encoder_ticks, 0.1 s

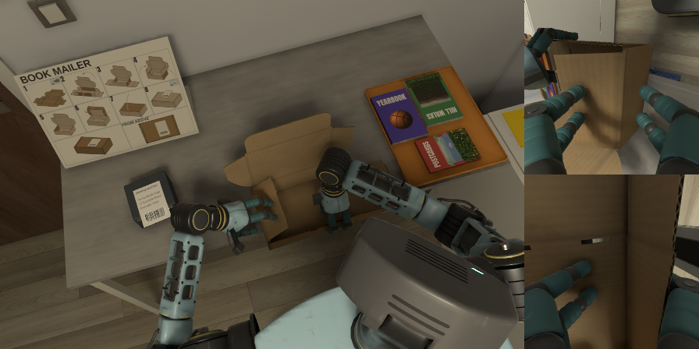R joints 28 19 -49 98 43 -109 -127, 373 -84 901, -20 0 -98, -98 1 19, 50, tips 19 -30 129, 19 36 131, -19 37 131, -19 -26 129. L joints 3 28 -14 116 64 -85 -58, 402 105 969, 9 -66 -75, -2 75 -66, 60, tips 18 39 131, 19 -37 131, -19 -41 131, -19 39 131. Torso joints 813. Base. Camera 22 112 1977, 44 -4 -90, -26 -96 -9
2371,2267,1491,3163,2541,806,606,50,19,-30,129,19,36,131,-19,37,131,-19,-26,129,2081,2371,1889,3365,2778,1086,1392,60,18,39,131,19,-37,131,-19,-41,131,-19,39,131,813,0,0,2048

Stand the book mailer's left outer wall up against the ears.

2370,2262,1491,3133,2547,816,592,59,18,-40,131,19,36,131,-19,36,131,-19,-37,131,2160,2354,1777,3360,2632,1028,1495,33,18,26,129,19,-17,128,-19,-20,128,-19,19,128,812,0,0,2048
